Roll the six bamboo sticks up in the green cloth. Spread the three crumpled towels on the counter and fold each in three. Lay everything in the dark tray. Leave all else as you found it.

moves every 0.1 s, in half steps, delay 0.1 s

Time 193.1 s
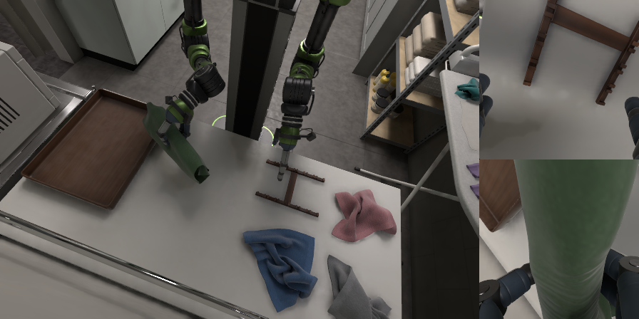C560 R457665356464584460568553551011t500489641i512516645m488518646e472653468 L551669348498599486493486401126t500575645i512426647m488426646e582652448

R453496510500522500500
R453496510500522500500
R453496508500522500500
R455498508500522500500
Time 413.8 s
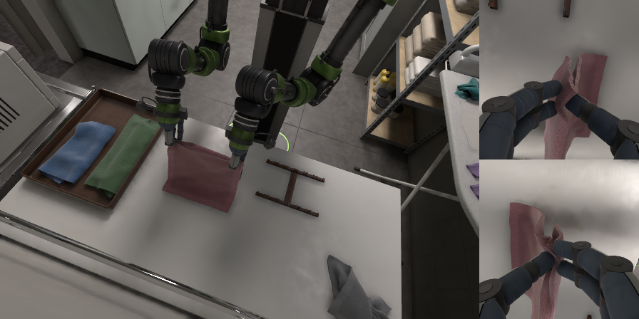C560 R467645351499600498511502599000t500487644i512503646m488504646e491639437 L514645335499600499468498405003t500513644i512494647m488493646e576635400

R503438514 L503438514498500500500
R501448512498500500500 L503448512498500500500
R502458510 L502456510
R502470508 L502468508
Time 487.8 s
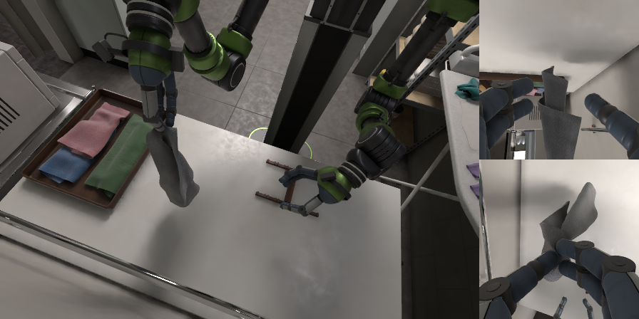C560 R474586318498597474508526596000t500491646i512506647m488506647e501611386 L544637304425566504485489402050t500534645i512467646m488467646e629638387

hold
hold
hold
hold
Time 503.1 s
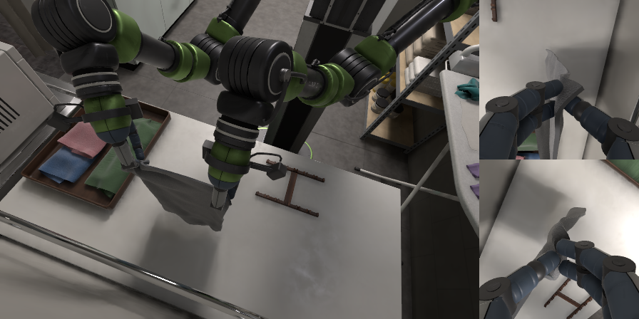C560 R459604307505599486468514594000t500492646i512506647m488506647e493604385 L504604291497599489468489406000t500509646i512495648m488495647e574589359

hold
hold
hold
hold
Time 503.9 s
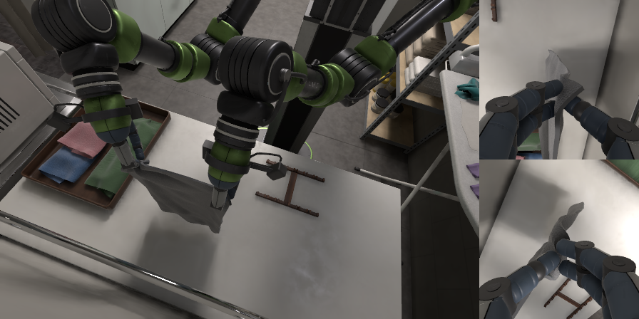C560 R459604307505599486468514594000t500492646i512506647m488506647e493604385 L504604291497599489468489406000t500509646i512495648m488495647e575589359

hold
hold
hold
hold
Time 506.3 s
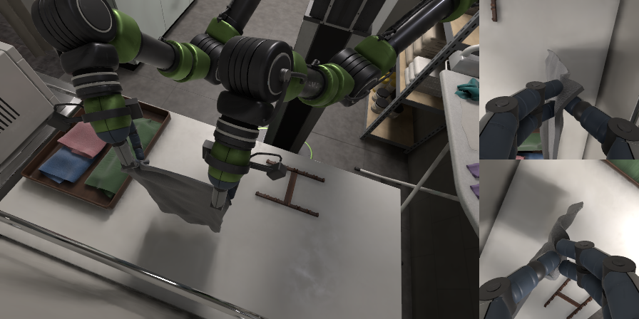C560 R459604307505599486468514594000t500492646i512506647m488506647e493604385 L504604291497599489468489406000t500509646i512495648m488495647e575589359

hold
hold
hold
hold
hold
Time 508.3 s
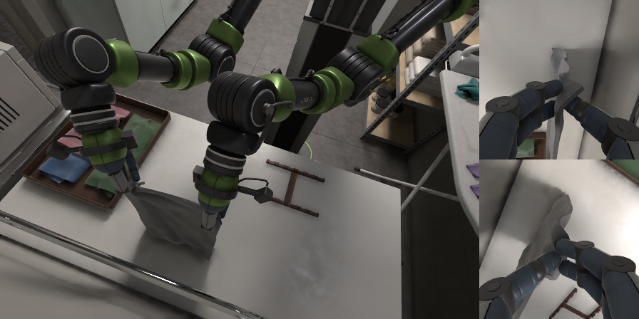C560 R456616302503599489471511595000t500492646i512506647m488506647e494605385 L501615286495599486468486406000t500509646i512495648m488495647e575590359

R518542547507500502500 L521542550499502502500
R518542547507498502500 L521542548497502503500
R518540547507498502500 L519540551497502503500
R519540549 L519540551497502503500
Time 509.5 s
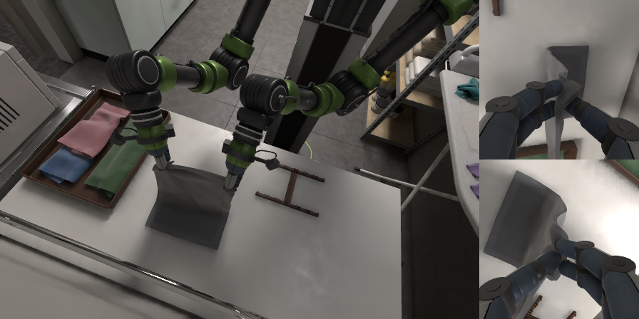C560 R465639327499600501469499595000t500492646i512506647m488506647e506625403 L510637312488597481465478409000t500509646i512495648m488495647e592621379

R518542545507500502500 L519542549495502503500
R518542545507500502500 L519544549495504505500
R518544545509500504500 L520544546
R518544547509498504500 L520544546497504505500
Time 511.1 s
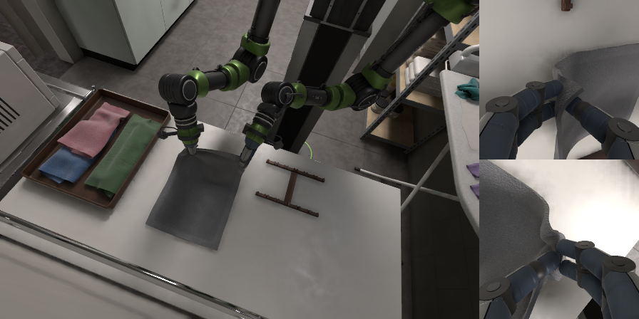C560 R476671359494598521468478592000t500492646i512507648m488506647e525639428 L521669345476593472461464416000t500509646i512495648m488495647e622639403

R518542545511498501500 L521542548493506506500
R517544543511498501500 L518542547494506508500
R513546536511496501500 L517544543493506506500
R512546530510496499500 L516546539495506505500
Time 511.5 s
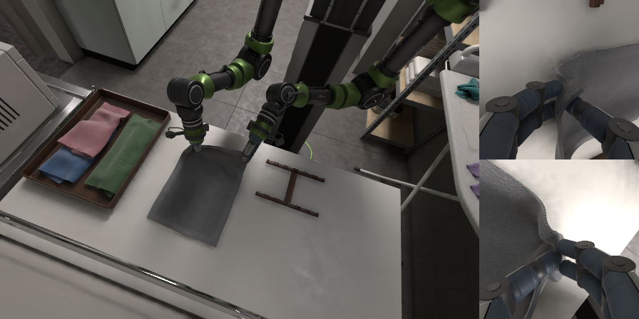C560 R479679366493596527466472590000t500492646i512507648m488506647e529640433 L524676353471591469459459419000t500509646i512495648m488495647e631641406

R510542522508496500500 L514542531495504503500
R509538518506496500500 L511538526495504503500
R505530513505498503500 L509532520
R505524511504498501500 L508526516497504503500i500515493
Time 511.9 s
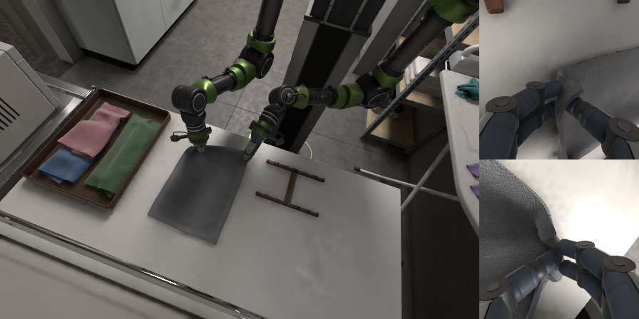C560 R480686370492595531464468588000t500492646i512507648m488506647e531641435 L526684358469589467458456421000t500509646i512495648m488495647e635641408

R504518507 L505518513
R503514505502498501500i500486493 L504512509
L503506505
hold
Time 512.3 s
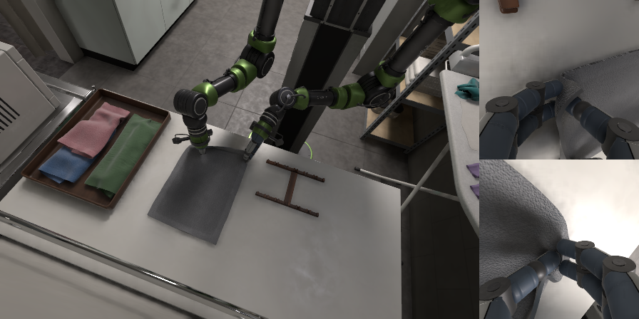C560 R480689371491594533464466587000t500492645i512507648m488506647e531641436 L526686359468588466457455422000t500509646i512495648m488495647e637642408

R501498502500500500500 L502500501498500501500
hold
L502498501
Rt500516492i500487493
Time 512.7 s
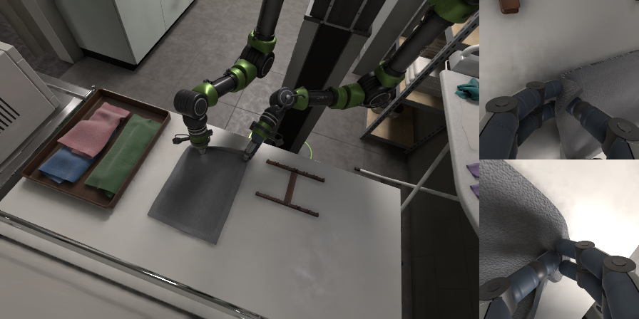C560 R480688371492594533463466587000t500492645i512507648m488506647e531641435 L526686359467588466457454422000t500509646i512495648m488495647e637642408

R501500504496500499500t500508496i500494496m500495497 L503498503502500499500t500491495i500506496m500504497
R500498508491500496500t500493499i500508498m500509499 L505500505503500497500t500506498i500491498m500490499
R498498515484500494500t500482500i500518499m500518500 L506502507505498495500t500517499i500480499m500480500
R495496520480500493500t500480501i500519500m500520500 L507502511506498492500t500519500i500478500m500479500
R495498522478500493500t500484501m500515501 L505502513506498492500t500516501
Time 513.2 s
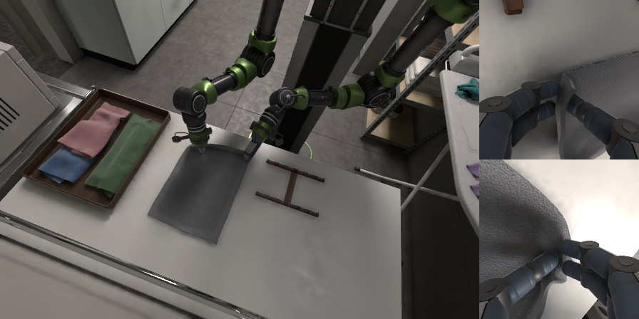C560 R480688372494596527463473589016t500483645i512516646m488516646e533641438 L527687360470590467457457421016t500517645i512485646m488484646e636641408

R496498524478498493500t500491500i500507500m500507500 L505502513506500492500t500507500i500492500m500493500
R495500522480498495500t500494500i500502500m500502500 L507502513507500494500t500501500i500498500m500499500
R495500522480500495500 L508500514507500494500
R493500522483500496500 L510500514507498494500
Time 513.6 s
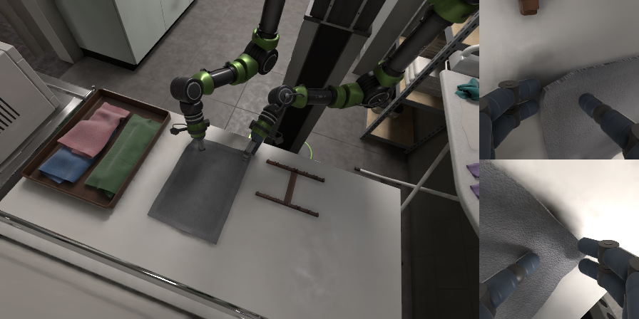C560 R478688376498599514461486591038t500471645i512526647m488526647e536642443 L528687362474592471455462419037t500528645i512473647m488474646e635641408

R493500522483500496500t500501500 L508500516505498495500
R493500522485500498500t500502500 L510500516505498495500
R493500520485500498500t500503500 L508498516505500497500
R495502520487500497500 L510498516505500497500
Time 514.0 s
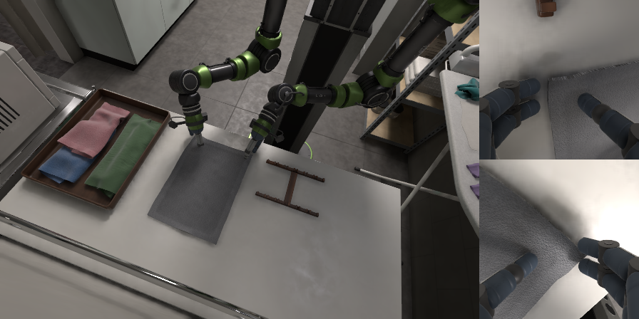C560 R477689380500600502461498592038t500471645i512526647m488526647e539642446 L529688365478594474455467417036t500527645i512474647m488474646e635641408

R493500520487500497500 L510498516
R493500522489500499500 L510500516501500498500
R493500522491500498500 L510500516
R495500520493500498500 L511498518
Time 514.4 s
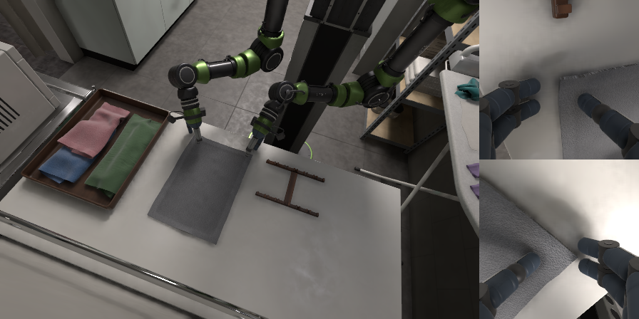C560 R476689382501600496461505592036t500473645i512526647m488526647e541642447 L530688368479595476454468417036t500527645i512474647m488474646e636641408

R495500520495500497500 L511498518
R495498520496500499500 L511496518499500498500
R495498520496500499500 L510496516
R494498518 L508496514499498498500
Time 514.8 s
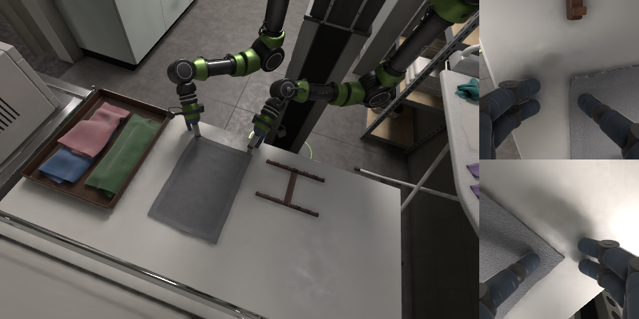C560 R474689386503600492461509592036t500473645i512526647m488526647e542642447 L532687371480595476454469417036t500527645i512474647m488474646e638642409

R498496515 L507496513
R500492508 L504492507
R501486504502502499500 L503488503501500498500
R502478501502506499500 L501478502503498497500
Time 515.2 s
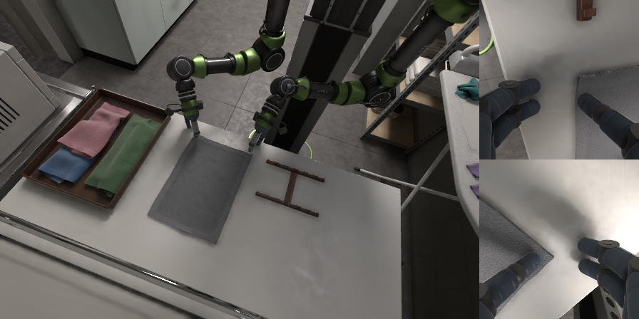C560 R474688388503600492462509592036t500473645i512526647m488526647e542642447 L533686372481595475454469417036t500527645i512474647m488474646e638642409

R502468501502510501500 L498468501507498496500
R504458501502514501500 L496458499509496494500
R506452500505520503500 L495456495512494491500
R509456494504526501500 L491458488513492488500
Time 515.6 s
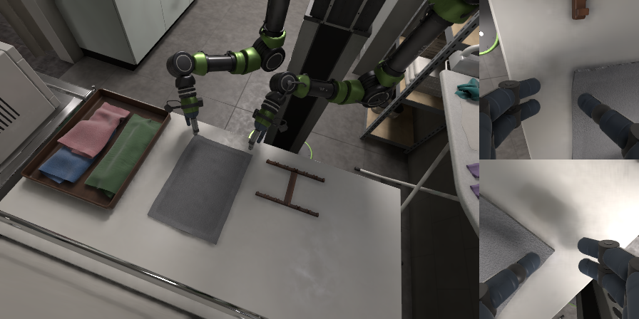C560 R474683388502600493467508594036t500473645i512526647m488526647e543642447 L532681372484596479455474415036t500527645i512474647m488474646e634641408

R509464485504530501500 L484466479513492488500
R508476473504530501500 L480478470512494491500
R505482464504528501500 L477486460510494491500
R503486458502526501500 L478490456509494494500
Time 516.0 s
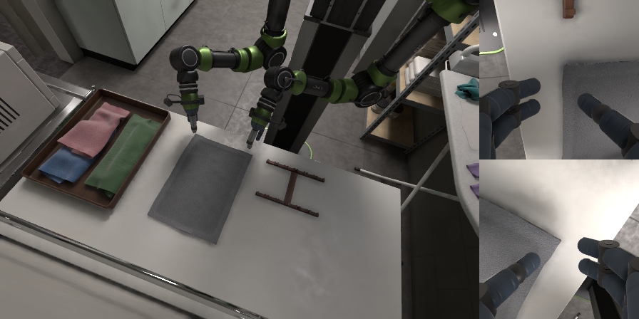C560 R475677385501600496484504599036t500473645i512526647m488526647e543642448 L529676368491599486457484411036t500527645i512474647m488474646e624640406

R503488456502524501500 L480490454507494494500
R501492456500522500500 L480492454507496496500
R502494458500520500500 L480494456505496497500
R502496460500518500500 L481496459
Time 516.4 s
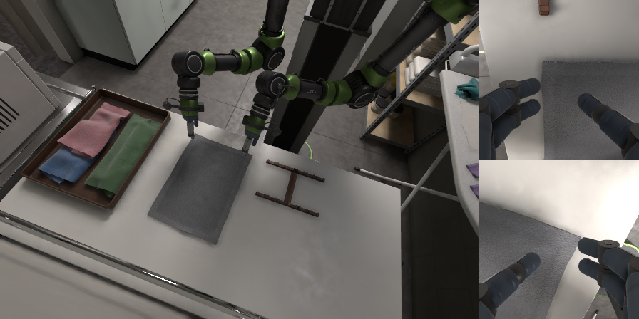C560 R474676376500600497500503600036t500473645i512526647m488526647e541642447 L525675359495600492460491409036t500527645i512474647m488474646e616638402

R504496466500514500500 L484498463503498497500
R502496475500510500500 L489496472
R502496483500508500500 L495498481501498498500
R502498491 L498498492500498500500
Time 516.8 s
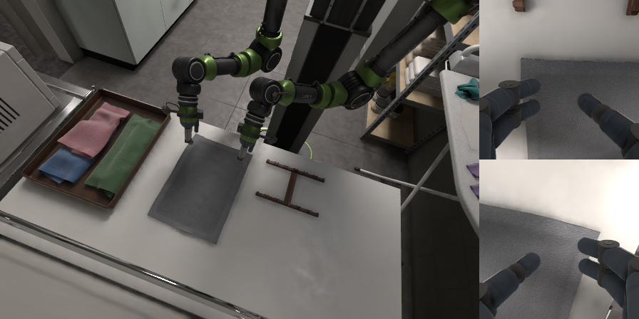C560 R474675371500600498507502600036t500473645i512526647m488526647e538642445 L522674354497600493461493408036t500527645i512474647m488474646e612636399

hold
hold
hold
R501500498501502502500t500493500i500507500m500507500 L501500496t500507500i500493500m500493500
R498504492501506502500 L497504490502500499500
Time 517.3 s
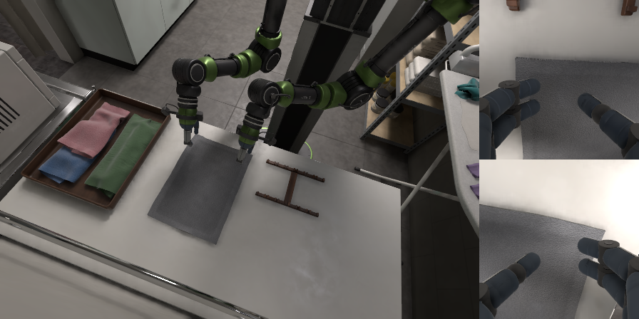C560 R474675370500600498509502600037t500473645i512526647m488526647e538642445 L522674353497600493461493408036t500527645i512474647m488474646e611636399

R494508485502510499500i500506500m500506500 L495510481504498499500i500494500
R492514477502516499500 L491514473508496498500
R489520472502520499500 L489520464508496498500
R488524468502522499500 L486524460509496496500
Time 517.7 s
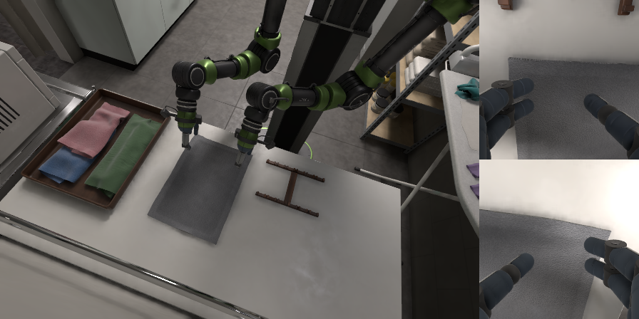C560 R473678366500600499518501598049t500466645i512533647m488533647e536642443 L520677349498600497463497407049t500534645i512467647m488467646e608634396

R490526468502522499500 L486528462507498496500
R491530471502520499500 L489530466508498498500
R492530477502518501500 L493532473504498499500
R495530483502514501500 L494530479
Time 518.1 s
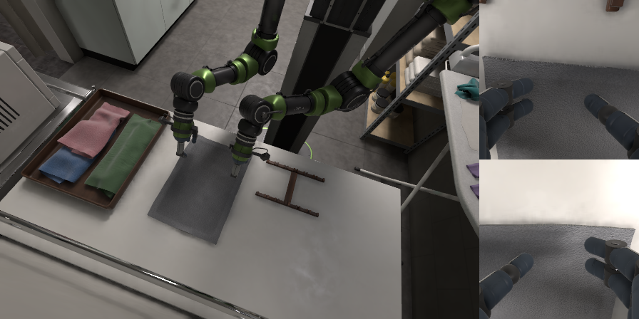C560 R471683361501600500529499596050t500466645i512533647m488533647e534641440 L518682343501600501464501407049t500534645i512467647m488467646e603631392

R498526486502510501500 L496528486
R499524490500508500500 L497526490
R498520494 L498522492
R499518496 L501516496
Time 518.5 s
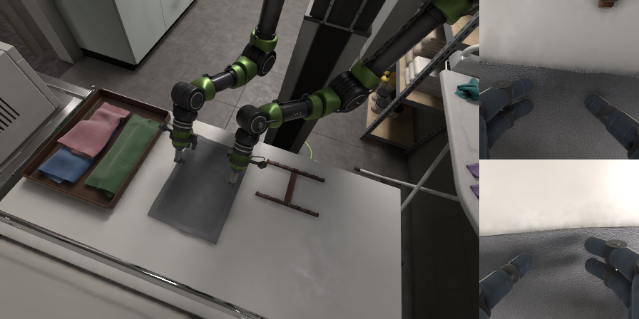C560 R470688359501600502535498594050t500466645i512533647m488533647e533641439 L517688340501600502465502407049t500534645i512467647m488467646e602630391

R501512498500502500500 L501512498
R502508499
L502504501
hold
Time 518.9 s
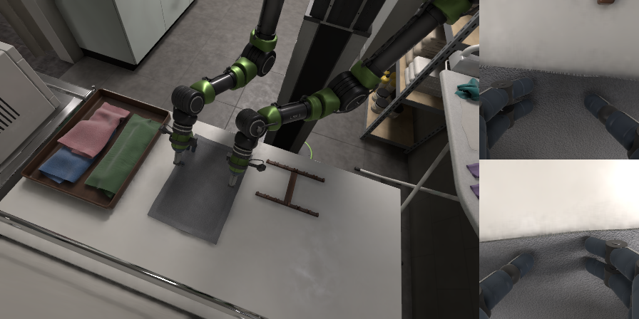C560 R470690358501600501536498593049t500466645i512533647m488533647e533641439 L516689339501600502465502407049t500534645i512467647m488467646e601630391

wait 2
Rt500499501
hold
Rt500498501 L502502499
Rm500499500
Lt500501501
L502500501
hold
Rt500504500i500495500m500495500 Lt500496500i500504500m500504500
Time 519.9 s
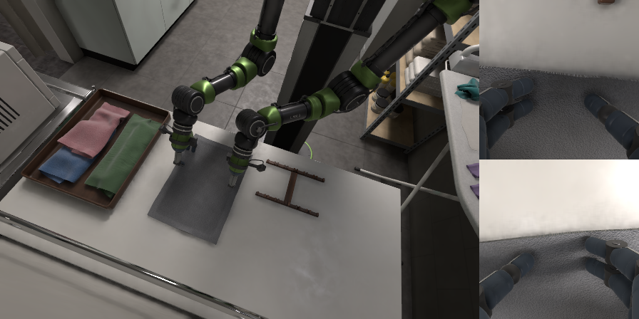C560 R470690358501600501536499593049t500467646i512533647m488533647e533641439 L516689339501600501465501407050t500534646i512467647m488467646e601630391

Rt500505500 Lt500495500i500505500m500505500
Ri500495500m500495500 Lt500494500
Rt500505500i500495500m500495500 Lt500494500i500505500m500505500
Rt500505500i500495500m500495500 Lt500494500i500505500m500505500
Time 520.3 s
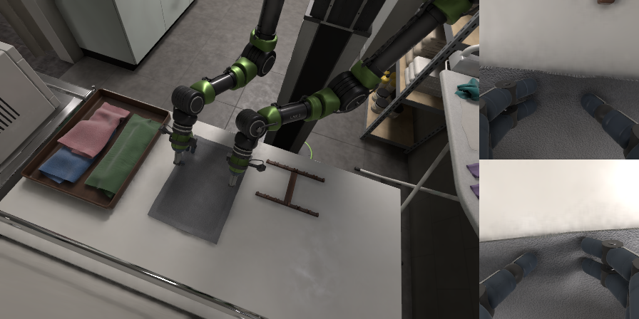C560 R469690358501600501536499593040t500471646i512528647m488528647e533641438 L516689339500600501465501407039t500528646i512472647m488472646e601630391

Rt500505500i500495500m500495500 Lt500494500i500505500
Rt500505500i500495500m500495500 Lt500494500i500505500m500505500
Rt500505500i500495500m500495500 Lt500494500i500505500m500505500
Rt500505500i500495500m500495500 Lt500494500i500505500
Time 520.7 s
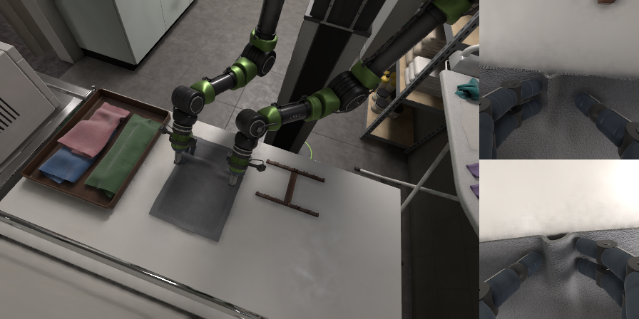C560 R469690358501600501536499593029t500476645i512523647m488523647e533641438 L516689339500600501465501407027t500522646i512478647m488478646e601630391

Rt500505500i500495500m500495500 Lt500494500i500505500m500505500
Rt500505500i500495500m500495500 Lt500494500i500505500m500505500
Rt500505500i500495500m500495500 Lt500494500i500505500
Rt500505500i500495500m500495500 Lt500494500i500505500m500505500
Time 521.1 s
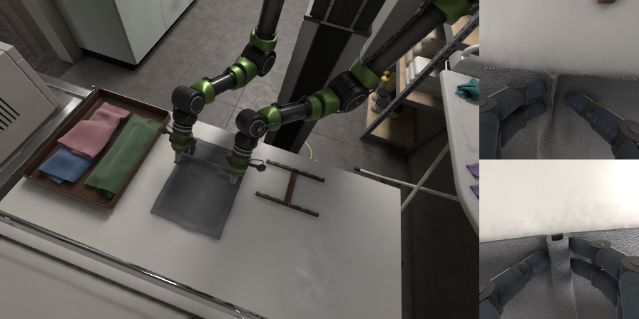C560 R469690358501600501536499593018t500482645i512517647m488518647e533641438 L516689339500600501465501407016t500515646i512482647m488482647e601630391

Rt500504500i500495500m500495500 Lt500494500i500505500m500505500
Rt500504500i500495500m500495500 Lt500494500i500505500m500505500
Rt500504500i500495500m500495500 Lt500494500i500505500m500505500
Rt500504500i500495500m500495500 Lt500493500i500506500m500506500
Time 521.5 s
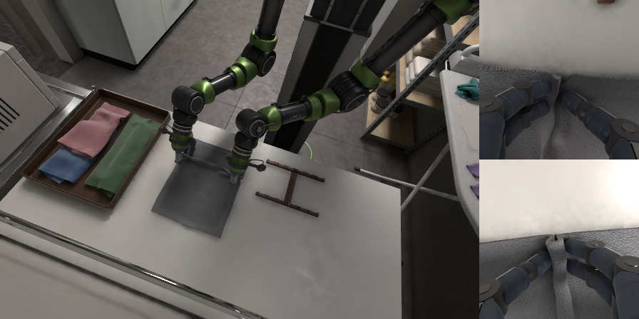C560 R469690358501600501536499593011t500485645i512513647m488513647e533641438 L516689339500600501465501407007t500510646i512486647m488485647e601630391

Rt500505500i500494500m500494500 Lt500493499i500506499m500506499
Rt500499500i500494500m500494500 Lt500498499i500507499m500507499
Rt500500499i500493499m500493499 Li500507499m500508499
Ri500492499m500498499 Li500507499m500503499
Rt500501500i500492499 Li500508499
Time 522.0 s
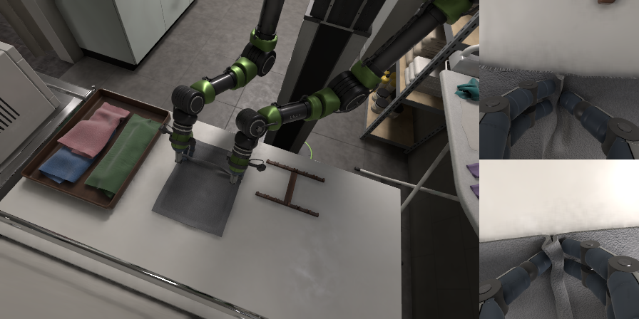C560 R470689359501600501536498593009t500484646i512510648m488511648e533641438 L516689340500600501464501407004t500510647i512490648m488488648e601630391

Rt500501500i500492499 Li500508499
Rt500504498i500495497m500494498 Lt500495498i500505498m500505498
Rt500510496i500491495m500489496 Lt500489496i500508496m500510497
Rt500515493i500487493m500485494 Lt500484492i500512493m500514495
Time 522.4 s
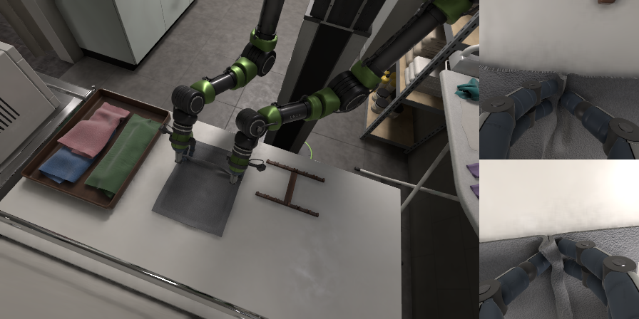C560 R470690358501600501536498593007t500484645i512508647m488509647e533641438 L516689340500600501465501407003t500510646i512491648m488488647e601630391

Rt500516494 Lt500482491i500514493m500515494
hold
Rt500513495
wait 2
R502500501 L504498501
R502496501498500501500 L504494501
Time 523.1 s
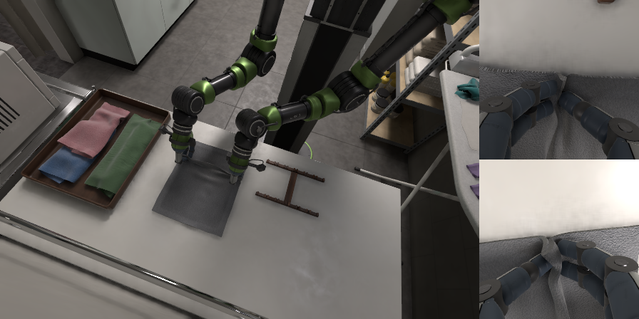C560 R470690358501600501536498593003t500486644i512507647m488506645e533641438 L516689339500600501465501407001t500509646i512491647m488489647e601630391

R502488501 L502486499498500501500
R502478499496500501500 L502478499496500501500
R499468496 L501468498
R498464494 L501462496
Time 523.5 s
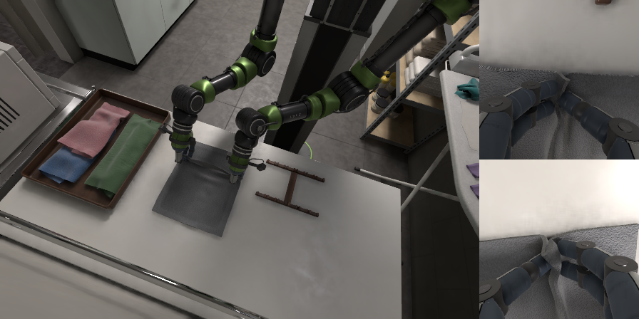C560 R470687358501600500536500593003t500486644i512507647m488506645e533641439 L516687339500600500465500406001t500508645i512492647m488489647e602630391

R498464494 L500462494
R498468492501498502500 L500468494500498500500
R500476494 L501476496
R501482496 L501484498
